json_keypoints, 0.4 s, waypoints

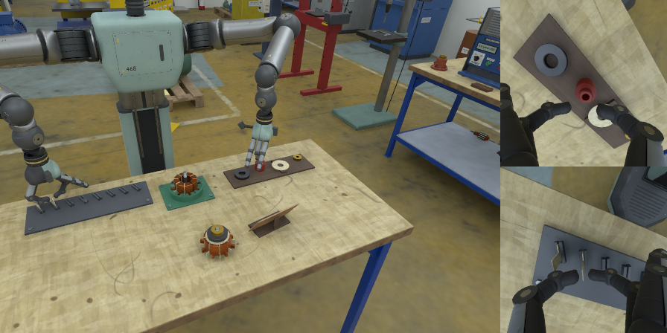R 415 -391 44, -1 -1 -100, -42 91 0, 12, tips 0 -16 129, 23 98 133, 0 14 131, -23 103 129. L 473 333 76, 1 0 -100, -71 71 -1, 34, tips 0 27 129, 23 -103 129, 0 -25 131, -23 -103 129. Base. Camera 1402 -196 771, -73 38 -57, 43 90 5
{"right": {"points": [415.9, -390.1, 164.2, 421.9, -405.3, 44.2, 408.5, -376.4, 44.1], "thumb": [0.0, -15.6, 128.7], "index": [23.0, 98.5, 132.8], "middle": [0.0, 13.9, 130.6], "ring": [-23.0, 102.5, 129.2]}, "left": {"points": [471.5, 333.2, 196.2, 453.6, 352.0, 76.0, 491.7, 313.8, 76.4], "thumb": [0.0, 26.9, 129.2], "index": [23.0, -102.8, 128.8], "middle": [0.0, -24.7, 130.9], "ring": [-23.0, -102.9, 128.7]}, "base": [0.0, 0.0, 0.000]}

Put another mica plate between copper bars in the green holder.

{"right": {"points": [415.5, -389.7, 160.6, 419.2, -399.5, 40.6, 410.8, -381.3, 40.5], "thumb": [0.0, -9.9, 128.7], "index": [23.0, 102.6, 128.8], "middle": [0.0, 5.9, 130.6], "ring": [-23.0, 101.8, 129.3]}, "left": {"points": [471.4, 333.4, 196.2, 453.6, 352.0, 76.0, 491.5, 314.0, 76.4], "thumb": [0.0, 27.2, 128.7], "index": [23.0, -103.1, 128.3], "middle": [0.0, -24.6, 131.0], "ring": [-23.0, -102.5, 128.3]}, "base": [0.1, 0.1, 0.000]}
